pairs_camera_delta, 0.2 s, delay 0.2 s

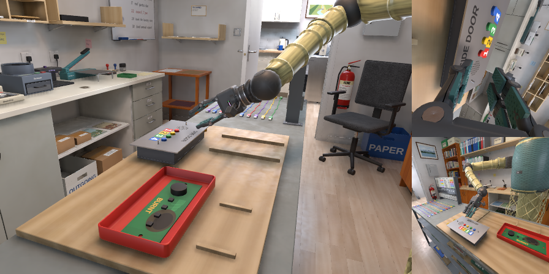R -19 -66 912, -83 36 43, -46 -88 -15, 38. Camera 367, 3 -94 -34

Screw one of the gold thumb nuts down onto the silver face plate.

position x=-8 y=-21 z=+56 rotation rx=-6.9 ry=+6.7 rz=-18.8 grip=-1
